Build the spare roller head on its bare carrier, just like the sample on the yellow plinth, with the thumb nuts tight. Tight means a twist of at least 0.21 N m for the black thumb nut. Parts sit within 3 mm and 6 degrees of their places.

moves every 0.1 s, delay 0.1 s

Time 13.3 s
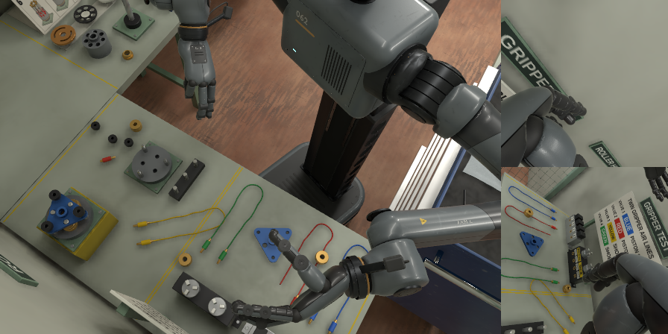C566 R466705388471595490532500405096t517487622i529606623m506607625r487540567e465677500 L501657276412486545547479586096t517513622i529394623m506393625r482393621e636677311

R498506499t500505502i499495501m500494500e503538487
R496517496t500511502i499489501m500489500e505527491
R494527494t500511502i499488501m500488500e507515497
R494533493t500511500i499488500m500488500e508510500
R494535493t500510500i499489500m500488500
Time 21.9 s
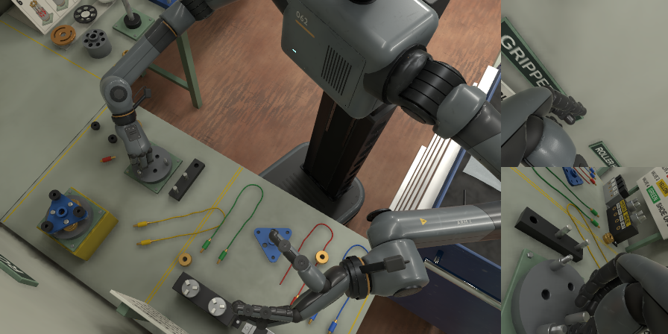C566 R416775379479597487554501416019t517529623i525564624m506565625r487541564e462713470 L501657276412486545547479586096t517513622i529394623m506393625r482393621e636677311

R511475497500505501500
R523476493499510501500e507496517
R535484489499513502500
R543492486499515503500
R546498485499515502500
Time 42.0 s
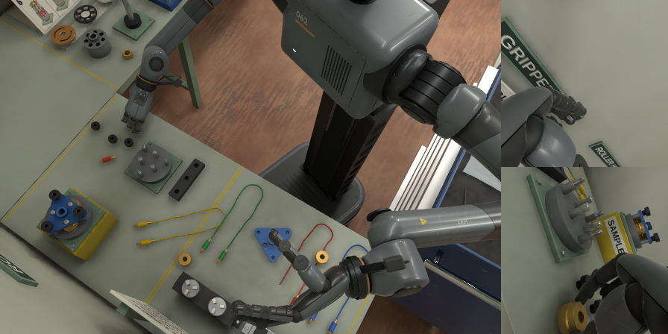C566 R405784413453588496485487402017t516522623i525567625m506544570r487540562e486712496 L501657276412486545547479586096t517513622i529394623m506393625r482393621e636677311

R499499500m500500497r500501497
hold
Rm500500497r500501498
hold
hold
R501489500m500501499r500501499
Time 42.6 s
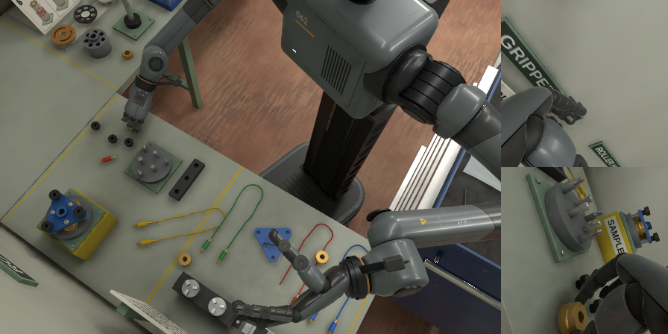C566 R405784413453588496485487402017t516522623i525567625m506544565r487541558e486712496 L501657276412486545547479586096t517513622i529394623m506393625r482393621e636677311

R501477500500499500500
R502466498500497500500
R506459493500494500500
R514459481500492500500
R522468470500491499500
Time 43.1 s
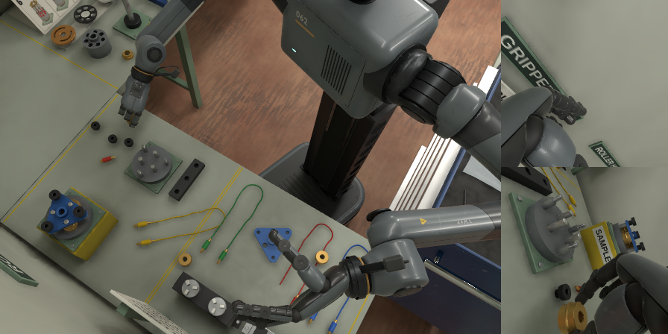C566 R406770412453588493489487401017t516522623i525567625m506545564r486542557e483703501 L501657276412486545547479586096t517513622i529394623m506393625r482393621e636677311

R527481461500491499500
R530492457500492500500
R529498459500492500500
R525500465500493500500
R518504476
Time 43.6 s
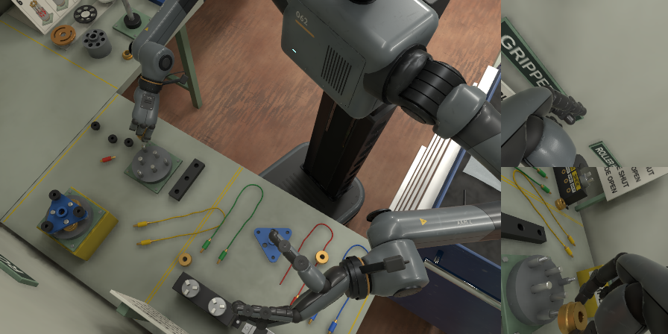C566 R422762389455588486506488401017t516522623i525567625m506545564r486542557e476704496 L501657276412486545547479586096t517513622i529394623m506393625r482393621e636677311

R510507486
R504505495 L500500501
hold
hold
hold
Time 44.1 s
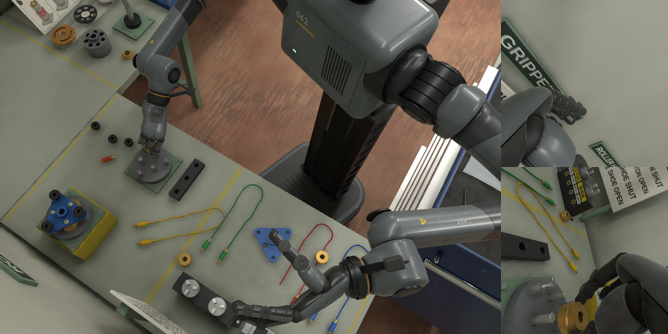C566 R425764384455588485508487401017t516522623i525567625m506545564r486542557e476707493 L501657276412486545547479586096t517513622i529394623m506393625r482393621e636677311

R501503499
R502507498500499500500
R502508498t504514497
R502508498
R501507499
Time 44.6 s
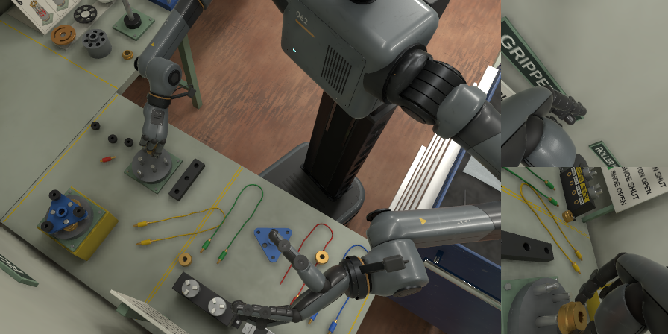C566 R426766383456588485509487401017t516522623i525567625m506545564r486542557e477708493 L501657276412486545547479586096t517513622i529394623m506393625r482393621e636677311

R501505500
R500504500
R500505500
R500508500
R500511500e499501498
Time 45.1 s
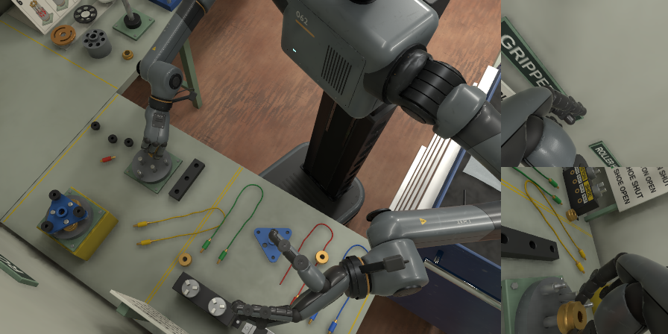C566 R426770383456588485509487401017t518522623i525567625m506545564r486542557e477710491 L501657276412486545547479586096t517513622i529394623m506393625r482393621e636677311

R500512500t501514497
R500511501
R501510500
R501509500
R500505500
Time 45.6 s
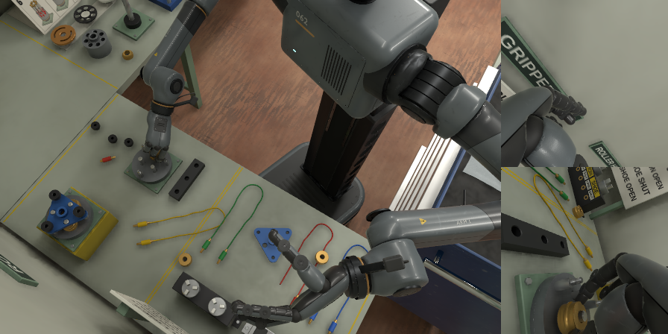C566 R426777383456588485509487401017t516522623i525567625m506545564r486542557e477711490 L501657276412486545547479586096t517513622i529394623m506393625r482393621e636677311

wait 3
R500501500t501507499i499493498
R500500500t500501500i500501500
Rt500499500
Rt500499500i500501500
Rt500498500i500502500
Rt500498500i500503500
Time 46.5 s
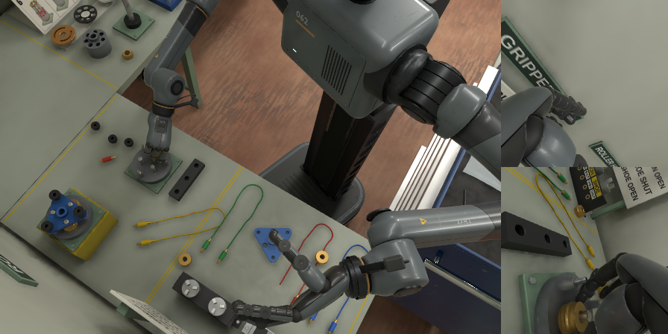C566 R426777383456588485509487401021t516520624i526569625m506545564r486542557e477711490 L501657276412486545547479586096t517513622i529394623m506393625r482393621e636677311

Rt500496500i500503500
Rt500498500i500504500m500499502r500499502
Rt501500500m500499505r500499505
Rt501502500m500500506r500499505 Lm500512501r501507501
R500499501m500500506r500499506 Lm500543489r503532498
Rm500500506r500499505 Li500501500m500558465r505560475
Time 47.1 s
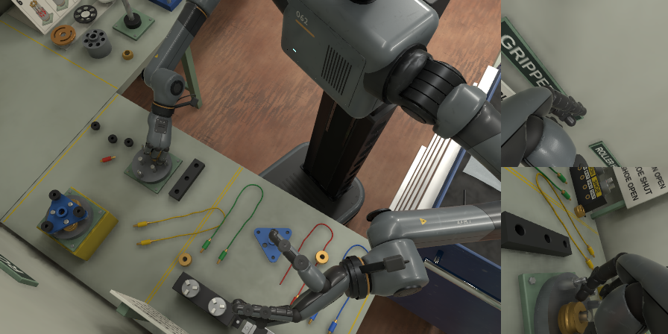C566 R426777383456588485509487401024t516518624i526574625m506544569r487541562e477712490 L501657276412486545547479586096t517513622i529394623m506402625r483399622e636677311

Lm500542456r504555450
R500500500r500500502 Lm500518467r502529455
Rm500500501
R500500499 Lm500502493r500501493
Lr500500495
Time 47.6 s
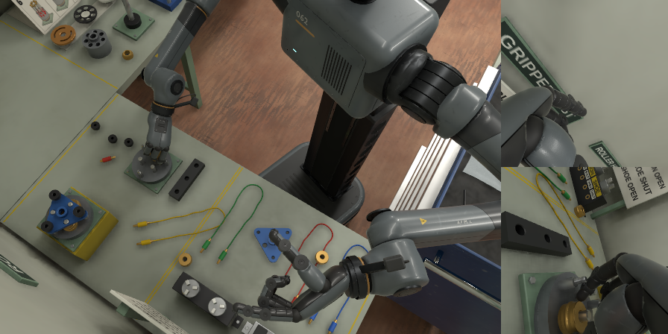C566 R426777383456588485509487401023t516519624i526574625m506544575r487540566e477711490 L501657276412486545547479586071t517513622i529395624m506456578r487460571e636677311

R500495500 L498504501497499498500t500495501i499510501
R500483500 L492513505492497493500t500490502i499515502r500499497
R499473503499503499500 L487522509488497488500t500489501i499515501
R496466509496508497500e506491513 L483529510484497484500t500488500i499513500
R491466518494513496500e511490517 L480532512482498482500t500488500i499511500
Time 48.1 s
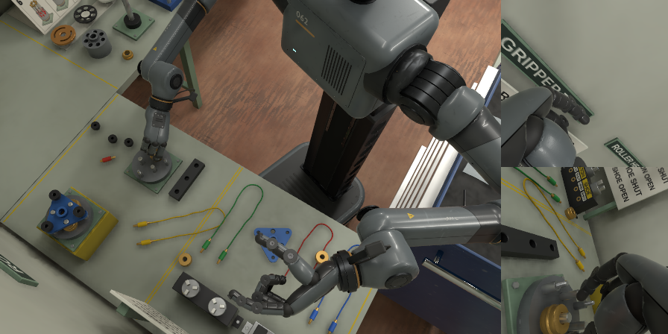C566 R426768384456588485505486401023t516519624i526574625m506544575r487540566e478710492 L497665279410504543542486590052t517502624i527411625m506456575r487460567e633684311

R487470526494515496500e516490519 L479531513483500482500t500488500i500504500
R484476532494516495500e519491519 L479532513483503482500t500494500i500505500
R482479534493517495500e521492518 L479533512483505481500t500496500
R481482535493517496500e521493516 L479532512483507482500t500497500
R481484536493516496500 L479531511484508484500t500497500
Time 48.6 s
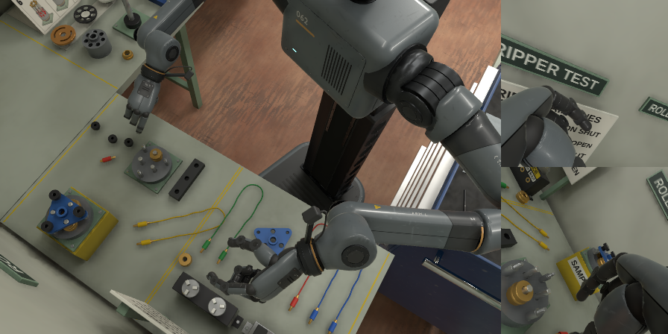C566 R418753400459590486475474407023t516519624i526574625m506544575r487540566e487705502 L485685286420547538544502590034t517489624i526421625m506456575r487460567e625679302

R481485537493516496500 L480531510484510485500t500497500
R481485537493516496500 L480532511484512485500t500497500i500505499m500500499
R481485537493516495500 L479533511483514485500t500499500i500500499
R481485537494516495500e522509500 L479532512483515487500t500499500i500499500
R481485536494516496500e521513496 L480531512484516489500
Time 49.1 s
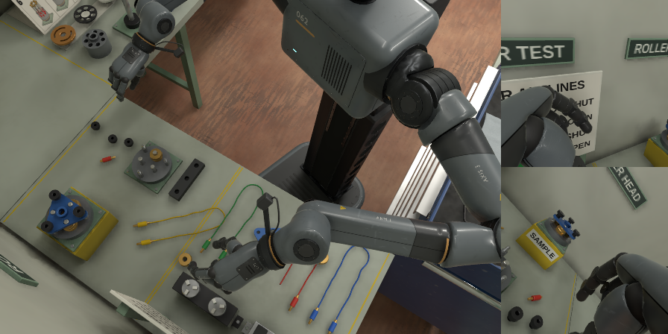C566 R408745420463592485446466423023t516519624i526574625m506544575r487540566e498703507 L475704291446578532565514575029t517486624i526424624m506456574r487460567e610674292

R482485536494517496500e520518491 L481531511484516490500m500500501
R483486534494515496500e515516491 L482530511484516492500
R486488528495512497500e509511493 L483530511483517493500
R490492519497509498500e505509494 L484530510483518494500
R495497509 L485530510484518495500
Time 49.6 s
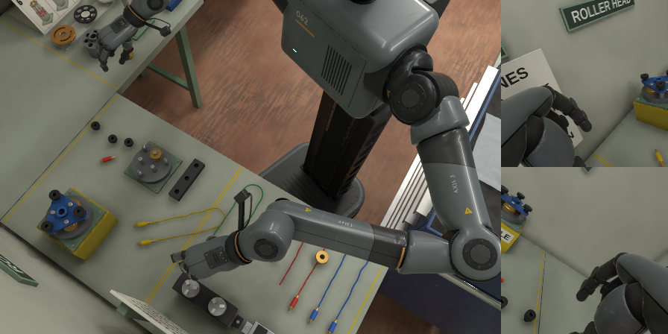C566 R399737438466593485425463445023t516519624i526574625m506544575r487540566e508711503 L465723298470594517589522541030t517485624i526422625m506456575r487460567e592681288

R499499502500501500500 L486530509484518496500
L487529509483518497500
L488529509482518498500
L488530509482519499500
L489530509482519500500
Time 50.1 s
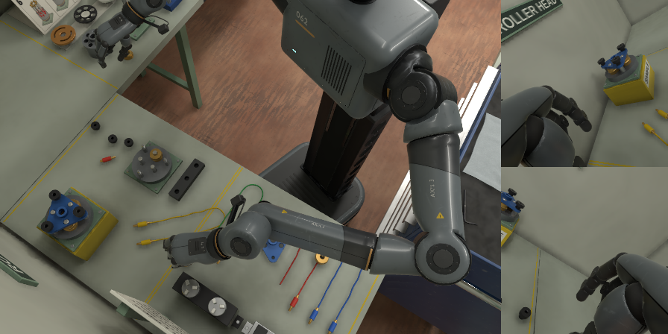C566 R398737439466593485424463446023t516519624i526574625m506544575r487540566e508712503 L459738302477597496597523504030t517485624i526422625m506456575r487460567e583686288

L491530508483519500500
L493529507483518500500
L494527506484517501500
L495528505484517502500
L495531505484517502500
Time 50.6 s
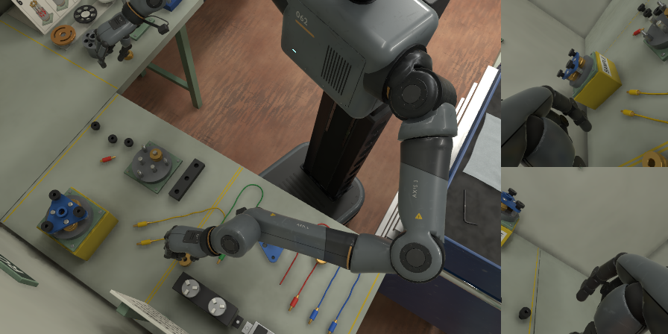C566 R398737439466593485424463446023t516519624i526574625m506544575r487540566e508712503 L454754305471592474591519464030t517485624i526422625m506456575r487460567e575690289

L496535505487513501500
L497539503494506501500
L498537501499502500500
L499528500
L500517500
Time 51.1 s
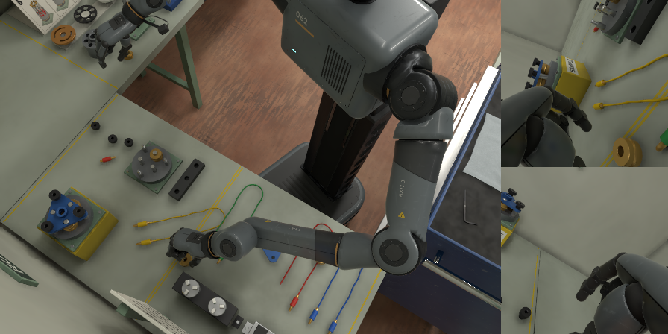C566 R398737439466593485424463446023t516519624i526574625m506544575r487540566e508712503 L451774306464587466584514447030t517485624i526422625m506456575r487460567e570702296

hold
R500500500 L501501500
hold
hold
L499505500
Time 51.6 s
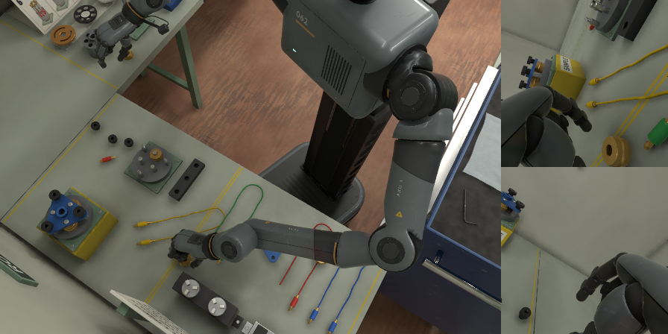C566 R398737439466593485424463446023t516519624i526574625m506544575r487540566e508712503 L452776306464587466584514447030t517485624i526422625m506456575r487460567e570704297

L499510501
L499513501
L499513500t500497500i500503500
L500511500t500495500i500505500
L500509500
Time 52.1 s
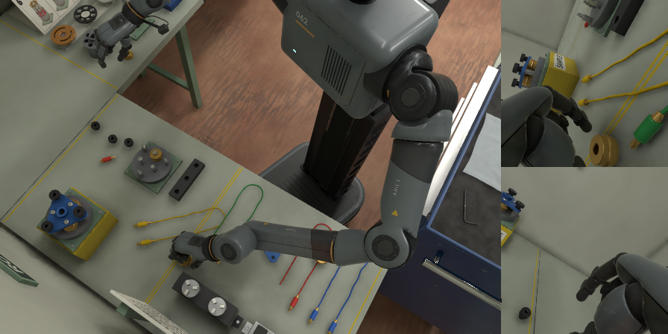C566 R398737439466593485424463446023t516519624i526574625m506544575r487540566e508712503 L451781306464587466584514447028t517484624i526424625m506456575r487460567e569707299

L500506500t500496500i500504500
Lt500496500i500504500
Li500504500
Lt500496500i500504500
Lt500496500i500502500
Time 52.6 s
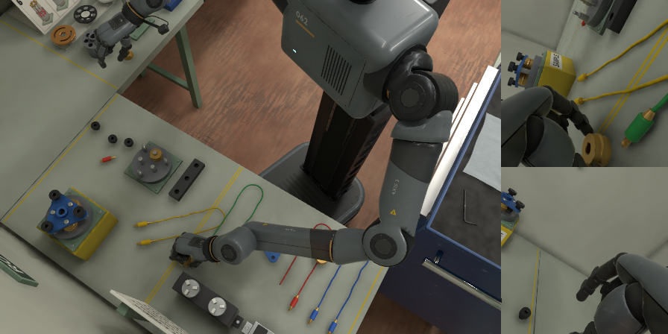C566 R398737439466593485424463446023t516519624i526574625m506544575r487540566e508712503 L451783306464587466584514447018t517478624i526430625m506456575r487460567e569709300

Lt500499500i500501500
Lt500495499i500506499m500500498r500500499
Lt500490498i499511497m500500497r500500497
Lt501488497i499513496m500500497
Lm500500497r500500497
Lt502486497i499513497m500500497r500500497
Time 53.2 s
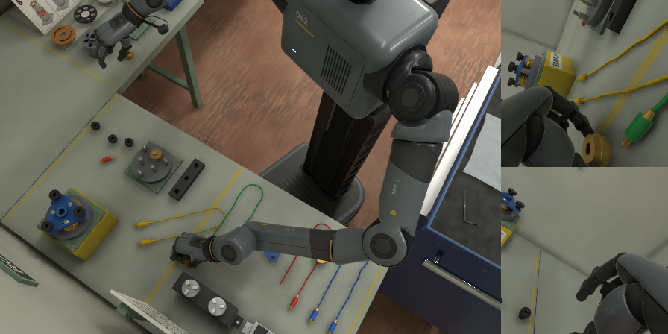C566 R398737438466593485424463446023t516519624i526574625m506544575r487540566e508712503 L451784306464587466584514447016t516477623i525433624m506456572r487460564e569709300

Li499512497m500500497r500500497
Lm500500497r500500497
L500498500
Lt503487497m500500497r500499497
hold
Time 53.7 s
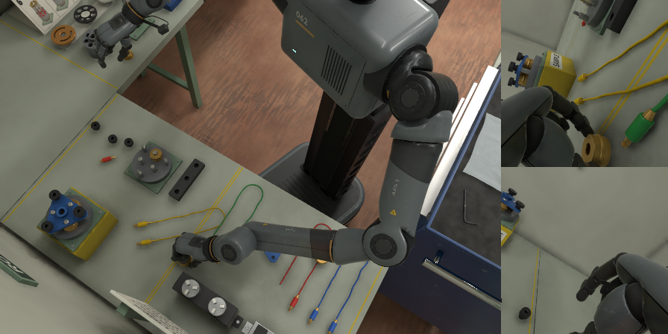C566 R398737438466593485424463446023t516519624i526574625m506544575r487540566e508712503 L451783306464587466584514447016t516476623i525432625m506456567r487459559e569708300

Lm500500497r500499498
hold
L500494501
L500485501m500499499r500499499
L499474502
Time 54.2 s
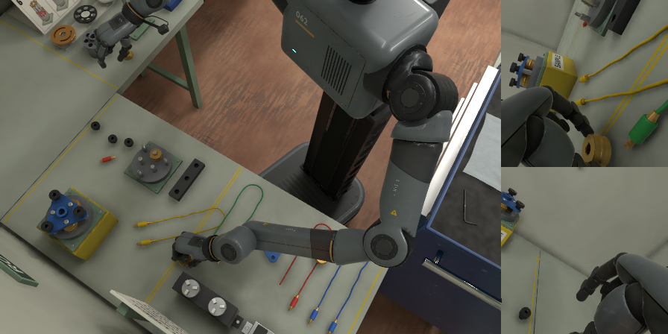C566 R398737438466593485424463446023t516519624i526574625m506544575r487540566e508712503 L451781307464587466584514447016t516476623i525432625m506456564r487458557e569708300

L498463507500502500500
L493460518500503500500
L487467531500504500500e486482492
L483476541500504500500e479492500
L481485547500504500500e476501506
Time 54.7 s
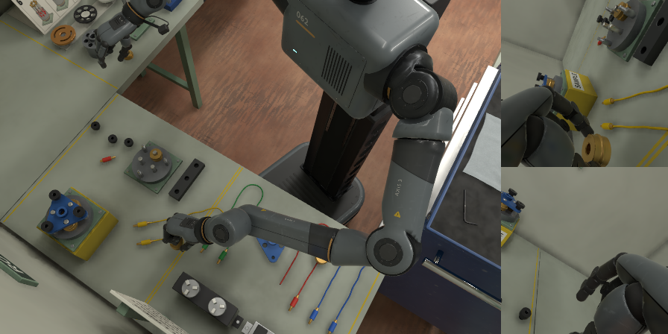C566 R399737438465593485424463446023t516519624i526574625m506544575r487540566e508712503 L447764316462587468581514443016t516476623i525432625m506455564r486457556e567698294

L480492549500504500500e474507511
L480496549500504500500
L481497549500504500500
L481499549500504500500
L480499549500504500500
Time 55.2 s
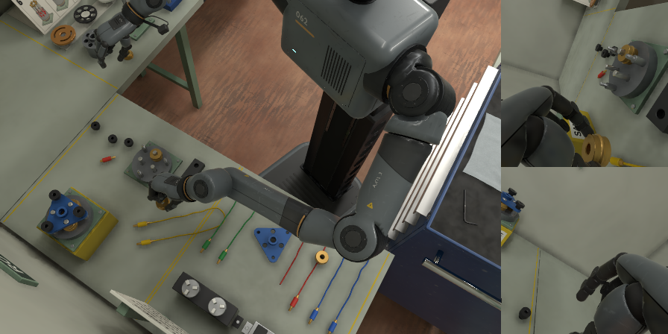C566 R398737438466593485424463446023t516519624i526574625m506544575r487540566e508712503 L435761346460587471576513437016t516476623i525432625m506455564r486457556e549703303

L480500549500504500500
L482500547500504500500
L484499542500504501500
L488502532
L493506519501501500500
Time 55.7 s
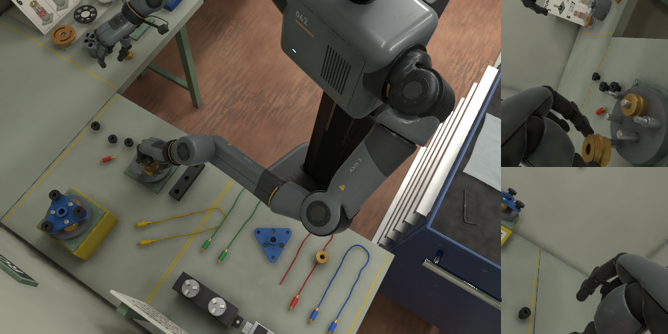C566 R398737439466593485424463446023t516519624i526574625m506544575r487540566e508712503 L426761368458587473572513432016t516476623i525432625m506455564r486457556e538706314

L498507509t504487497
hold
hold
L500499500
hold
L500501500
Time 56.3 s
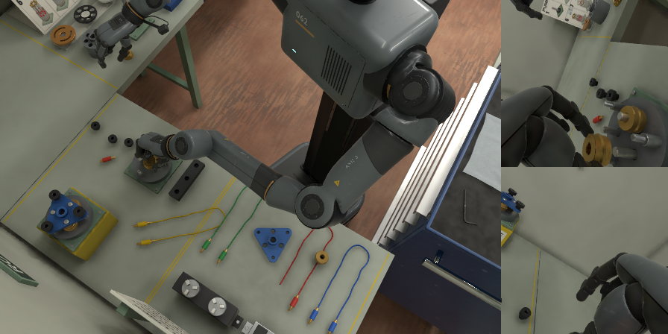C566 R398737438466593485424463446023t516519624i526574625m506544575r487540566e508712503 L425763372458587474572514432016t518477623i525432625m506455564r486457556e535708319

L500504500
L500506500
L500506500
L500506500t501486497
L500506500
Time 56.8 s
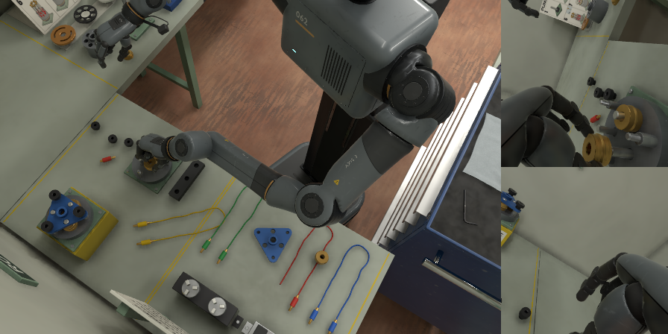C566 R398737438466593485424463446023t516519624i526574625m506544575r487540566e508712503 L425766372458587474572514432017t518477623i525432625m506455564r486457556e535709320

L500505500
L501505500
L501506500
L501509500
L500511500
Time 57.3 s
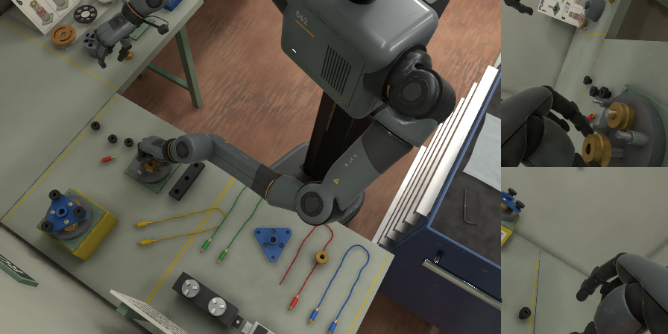C566 R398737439466593485424463446023t516519624i526574625m506544575r487540566e508712503 L425770372458587474572514432016t517476623i525432625m506455564r486457556e536711322

L500512501
L501512500
L501510500
L500506500
L500503500
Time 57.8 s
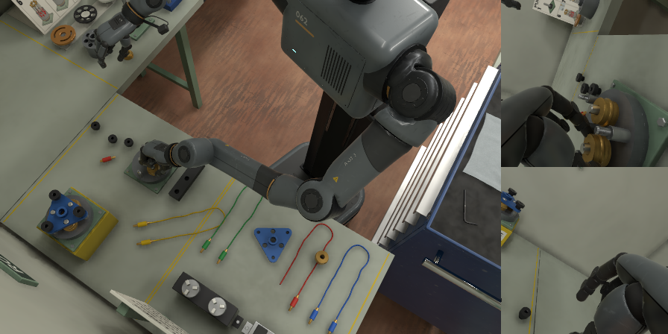C566 R398737439466593485424463446023t516519624i526574625m506544575r487540566e508712503 L425776372458587474572514432016t517476623i525432625m506455564r486457556e537714325

hold
hold
L500500499t502490498i499510498e498497498
Lt501497499i500503499
L499500499t500501500i500499500
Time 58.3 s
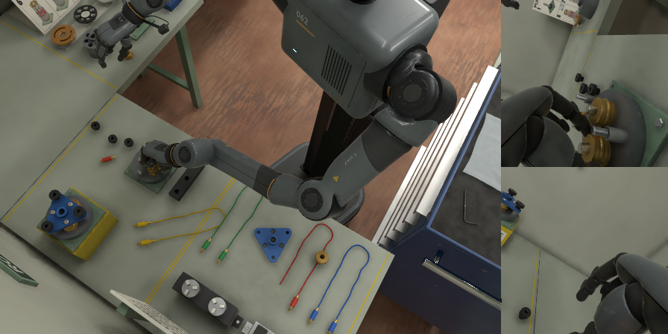C566 R398737439466593485424463446023t516519624i526574625m506544575r487540566e508711503 L425776372458587474572514432017t517476623i525432625m506455564r486457556e536713325

Lt500501500i500499500
Lt500502500i500498500
Lt500502500i500498500
L500499500t500503500i500497500
L500494500t500504500i500496500m500501502r500501502
L500483500t500506500i500494500m500500506r500501505
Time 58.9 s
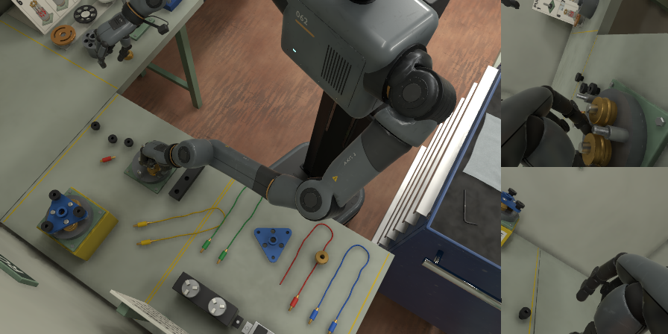C566 R398737439466593485424463446023t516519624i526574625m506544575r487540566e508711503 L425775372458587474572514432023t516481623i526427625m506455564r486458557e536713324

L506475497500499500500m500500506r500501505
L522475489501497499500m500500506r500501506
L536480481501496499500m500500505r500501505
L544488476502496498500m500501504r500501504
L547494475502496498500e541498471
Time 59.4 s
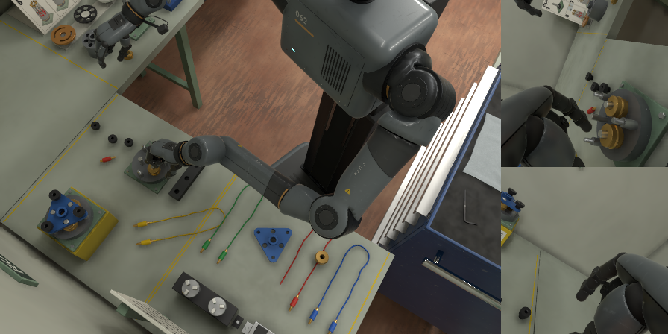C566 R398737439466593485424463446023t516519624i526574625m506544575r487540566e508711503 L438764365461588474575514436030t516486623i526422625m506456573r487460565e547710311

L549498475502495498500r500500501e544497474
L549501475502495498500m500500501
L548501475502495498500
L548501474502495497500
L549501474502495497500
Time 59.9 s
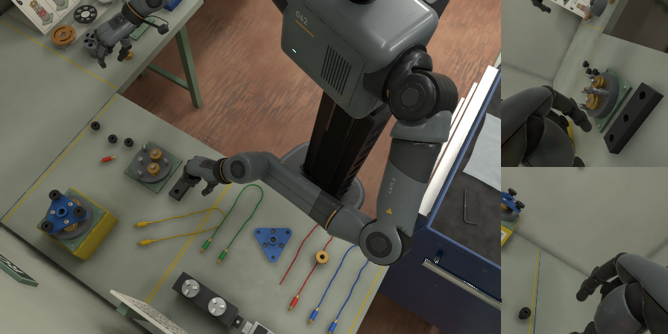C566 R398737439466593485424463446023t516519624i526574625m506544575r487540566e508712503 L462763352465590474581514442030t516486623i526422625m506457575r487460566e568709301

L549501474501495498500
L549501475501496498500
L548501475502496498500e548475494
L548501475502495498500e547471497
L548501474502495498500
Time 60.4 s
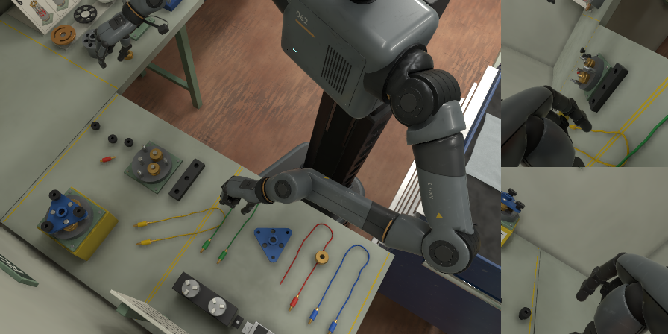C566 R398737439466593485424463446023t516519624i526574625m506544575r487540566e508711503 L488763338471592474586513450030t516486623i526422625m506457575r487460566e595700296

L549501474502495497500
L549501475502495497500
L548501475502495498500
L546501475502496498500
L541501478501496498500
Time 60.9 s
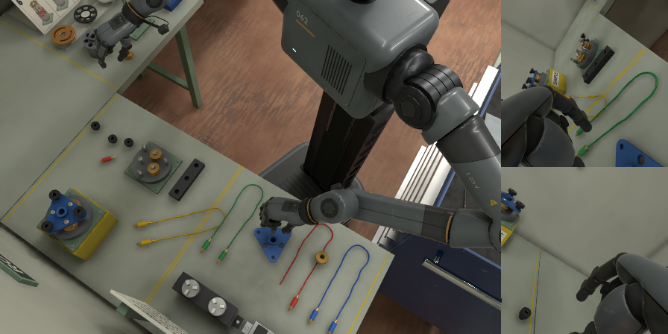C566 R398737438466593485424463446023t516519624i526574625m506544575r487540566e508711503 L515763324477594476591512459030t516486623i526422625m506457575r487460566e620681299

L537502480501496499500
L536504481502497499500
L536506481502497498500
L536508481501496498500
L535514481501496498500
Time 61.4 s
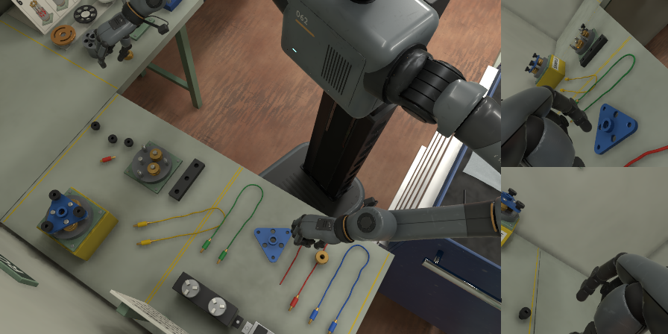C566 R398737439466593485424463446023t516519624i526574625m506544575r487540566e508711503 L535765313481595477593511465030t516486623i526422625m506457575r487460566e635669309

L533520482501496498500
L522522487
L509521494
L501514498
hold
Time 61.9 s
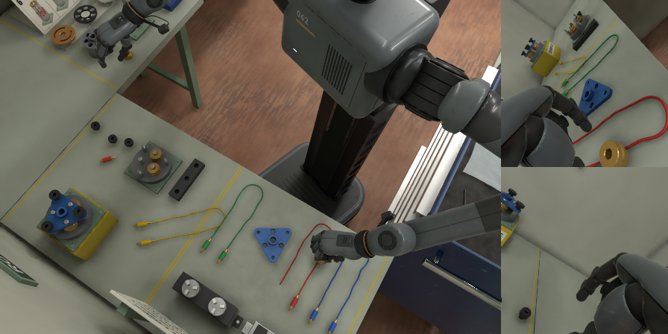C566 R399737439466593485424463446023t516519624i526574625m506544575r487540566e508711503 L546775307483596478595510469030t516486623i526422625m506457575r487460566e643674320

hold
hold
L500505501
L499510500
L499513500
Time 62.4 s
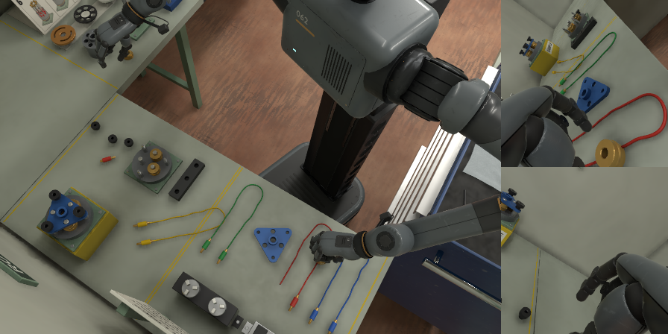C566 R398737439466593485424463446023t516519624i526574625m506544575r487540566e508711503 L546777307483596478595509469030t516486623i526422625m506457575r487460566e643677320

L499513500t501497500i500503500
L499511500t501495500i500505500
L500509500
L500506501t500496500i500505500
Lt500496500i500505500
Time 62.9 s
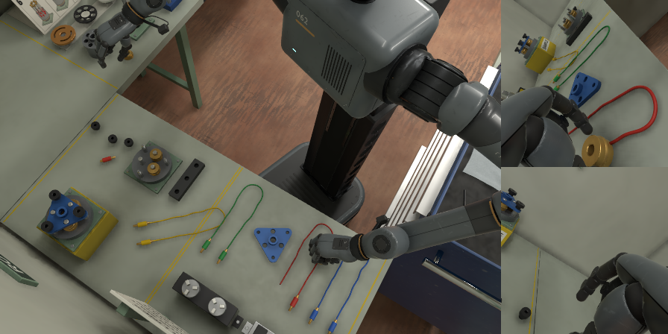C566 R398737439466593485424463446023t516519624i526574625m506544575r487540566e508711503 L546783307483596478595509469023t517481623i526427625m506457575r487460566e642682320

Li500505500
Lt500497500i500505500
Lt500499500i500502500
Lt500495499i500505498m500500498r500500499
Lm500500497r500500497
Lt500493499i499507499m500500497
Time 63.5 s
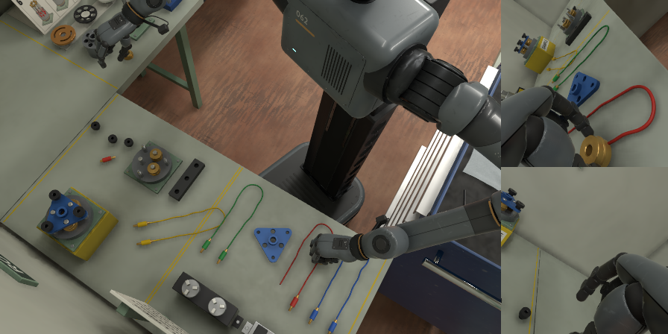C566 R398737439466593485424463446023t516519624i526574625m506544575r487540566e508711503 L546783307483596478595509469018t517479623i525432625m506456574r487460566e642683321

Lt501493499m500500497r500500497
Lm500500497r500500497
L500498500t501493499i499507498m500500497r500500497
L500492500t501492499m500500497r500500497
L500485499m500500497r500500497
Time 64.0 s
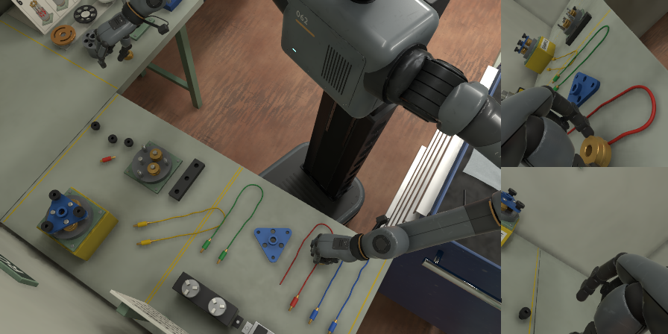C566 R398737439466593485424463446023t516519624i526574625m506544575r487540566e508711503 L546783307483596478595509469017t516478623i525433625m506456569r487460561e642682321

L500480500m500500497r500499498
L500479501t502491499i500508498m500500497r500499498
L499487501t502490498i499510497
Lt502488498i499511497m500499498r500499499
Lt502487497i499512496
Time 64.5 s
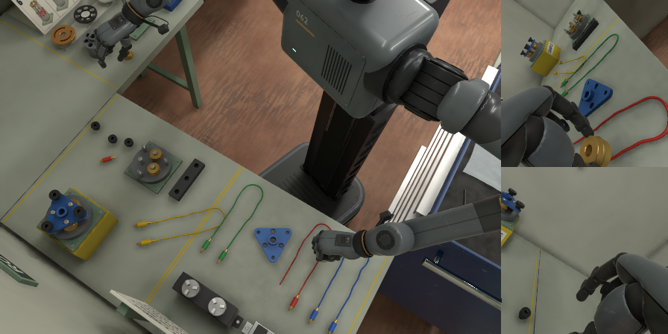C566 R398737439466593485424463446023t516519624i526574625m506544575r487540566e508711503 L546774307484596478595509469017t516478624i525433625m506456565r487458557e643674319

Lr500499499
Lt502487497
Li499512497
hold
hold
hold
